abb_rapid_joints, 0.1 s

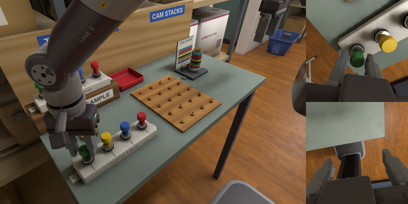R joints -6 10 14 131 0 26 6, 331 -158 212, 0 0 -100, 0 -100 0, 94. L joints 47 54 25 53 0 48 -89, 411 563 81, -1 0 -100, -68 -74 1, 35. Torso joints 832. Base. Camera 87 637 454, 58 -53 -62, -67 -74 1
T_ROB_R: MoveAbsJ [-6.1,9.8,13.7,130.6,0.0,25.9,6.1], vmax, fine, tool0;
T_ROB_R: g_MoveTo 94.0;
T_ROB_L: MoveAbsJ [46.7,54.0,25.3,53.4,-0.3,47.8,-89.2], vmax, fine, tool0;
T_ROB_L: g_MoveTo 34.9;
Set_torso [832.1];
Set_base [0.0,0.0,0.0];

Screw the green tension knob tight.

T_ROB_R: MoveAbsJ [-6.0,9.8,13.7,130.6,0.0,25.9,6.0], vmax, fine, tool0;
T_ROB_L: MoveAbsJ [46.8,52.7,25.3,54.2,-0.3,48.2,-89.2], vmax, fine, tool0;
Set_base [-0.2,0.0,0.0];
